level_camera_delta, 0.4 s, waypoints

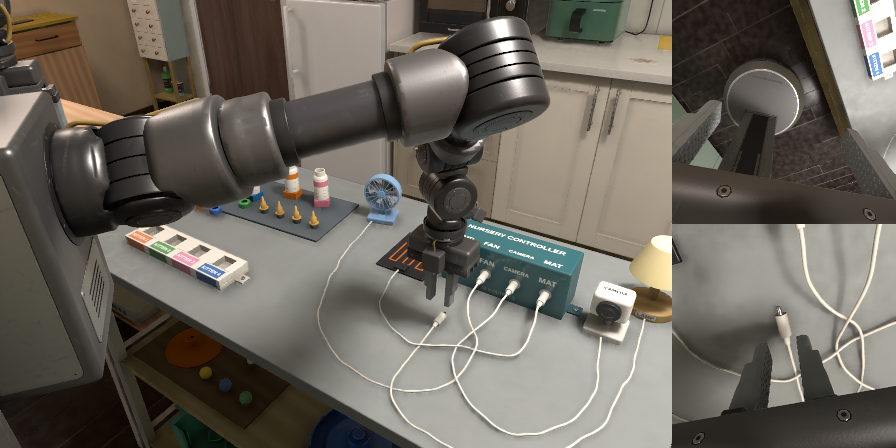R 154 599 731, 0 100 0, 80 0 -60, 24. L -502 299 770, 0 100 0, 96 0 27, 110. Base. Camera 665, -3 52 85, 100 5 0

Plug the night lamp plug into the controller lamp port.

R500552500500500500500 L500500500 B500500500
